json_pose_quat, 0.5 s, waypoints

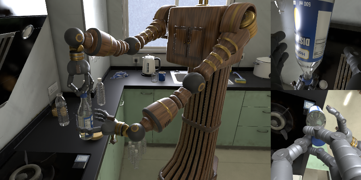R 743 -121 384, 1 4 -100, -90 43 1, 24, tips 0 -16 145, 23 -13 139, 0 26 148, -23 -13 139. L 741 -87 245, 46 -89 0, 89 46 0, 112, tips 0 65 145, 23 -64 147, 0 -64 147, -23 -64 147. Camera 1057 614 714, -60 -70 -39, -76 65 -1
{"right": {"position": [0.743, -0.121, 0.384], "rotation": [0.013, -0.533, 0.846, 0.013], "gripper": 0.024, "thumb": [0.000, -0.016, 0.145], "index": [0.023, -0.013, 0.139], "middle": [0.000, 0.026, 0.148], "ring": [-0.023, -0.013, 0.139]}, "left": {"position": [0.741, -0.087, 0.245], "rotation": [0.604, 0.368, 0.604, -0.367], "gripper": 0.112, "thumb": [0.000, 0.065, 0.145], "index": [0.023, -0.064, 0.147], "middle": [0.000, -0.064, 0.147], "ring": [-0.023, -0.064, 0.147]}}

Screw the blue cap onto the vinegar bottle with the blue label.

{"right": {"position": [0.733, -0.059, 0.396], "rotation": [0.005, -0.660, 0.751, 0.003], "gripper": 0.010, "thumb": [0.000, 0.005, 0.135], "index": [0.023, -0.012, 0.139], "middle": [0.000, -0.011, 0.131], "ring": [-0.023, -0.012, 0.139]}, "left": {"position": [0.741, -0.085, 0.245], "rotation": [0.604, 0.368, 0.604, -0.368], "thumb": [0.000, 0.066, 0.145], "index": [0.023, -0.064, 0.146], "middle": [0.000, -0.064, 0.146], "ring": [-0.023, -0.064, 0.146]}}
